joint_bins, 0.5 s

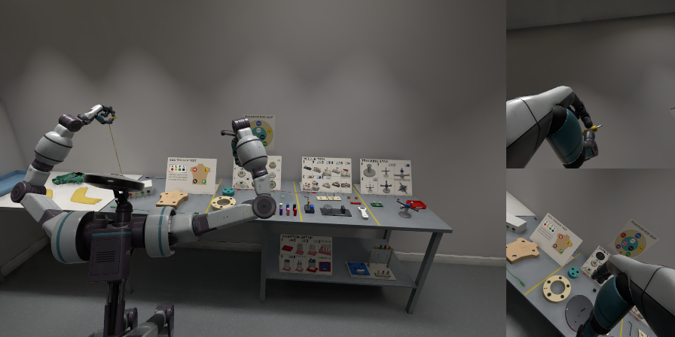R joints 56 100 34 101 103 -104 17, 473 -565 462, 0 0 -100, 100 0 0, 119, tips 21 -13 152, 30 130 154, 6 130 155. L joints 137 53 -45 99 73 -51 37, 761 214 662, 67 -55 -49, -54 9 -84, 0, tips 24 -44 133, 28 -68 136, 9 -56 79. Torso joints 284. Base. Camera -897 -499 949, 92 -11 -38, -12 -99 1

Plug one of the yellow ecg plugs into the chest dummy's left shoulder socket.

128 128 128 128 128 128 128 255 128 128 128 128 128 128 128 128 128 121 122 114 153 103 112 164 0 127 128 129 128 127 129 128 128 127 128 128 128 128
